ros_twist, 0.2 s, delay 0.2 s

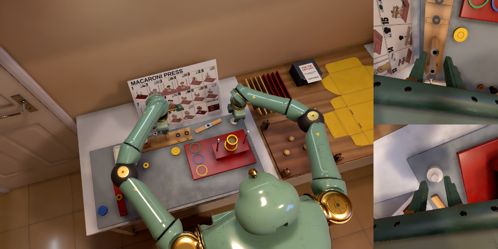R 606 -132 78, 0 0 -100, -99 12 0, 31. L 607 218 156, 0 0 -100, -99 11 0, 33. Base. Camera 75 193 1240, 43 -6 -90, -26 -96 -5

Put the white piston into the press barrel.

right_twist: {linear: {x: 0.005, y: 0.001, z: -0.071}, angular: {x: 0.00, y: 0.00, z: 0.00}}
right_gripper: {position: 0.031}
left_twist: {linear: {x: 0.000, y: 0.000, z: 0.000}, angular: {x: 0.00, y: 0.00, z: 0.00}}
left_gripper: {position: 0.033}
cmd_vel: {linear: {x: 0.000, y: 0.000}, angular: {z: 0.00}}
